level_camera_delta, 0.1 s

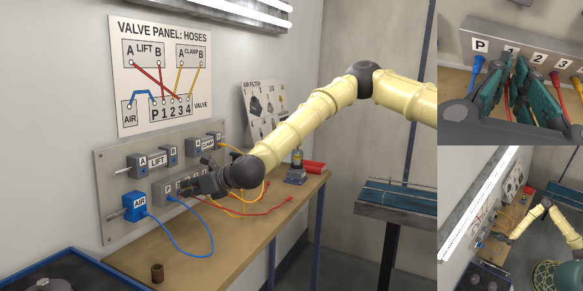R -91 350 865, -71 41 57, 63 1 78, 10. Camera 485, 0 24 97, 100 0 0

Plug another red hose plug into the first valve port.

R495500502500500500490
